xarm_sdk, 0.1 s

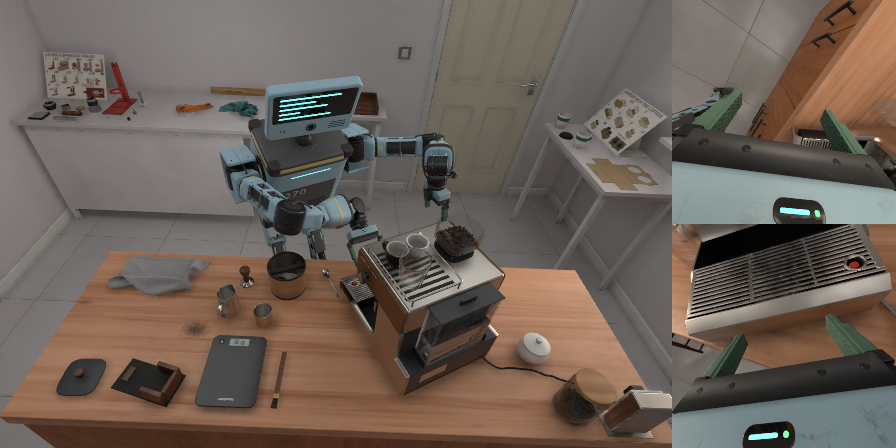R 487 94 54, 82 -5 -57, -5 -100 1, 110. L 478 377 175, 11 13 -99, 98 -16 9, 110. Base. Camera 1263 -500 1075, -65 37 -66, 46 89 3
right.set_servo_cartesian([486.9, 93.6, 54.4, 179.4, -55.2, -2.4])
right.set_gripper_position(850)
left.set_servo_cartesian([477.8, 377.5, 175.5, 174.6, -8.2, 81.5])
left.set_gripper_position(850)
base.move(0.0, 0.0, 0.0)

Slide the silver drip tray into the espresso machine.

right.set_servo_cartesian([501.9, 94.9, 32.2, 180.1, -55.0, -3.4])
left.set_servo_cartesian([477.8, 377.5, 175.6, 174.6, -8.2, 81.5])
base.move(0.0, -0.1, 0.0)
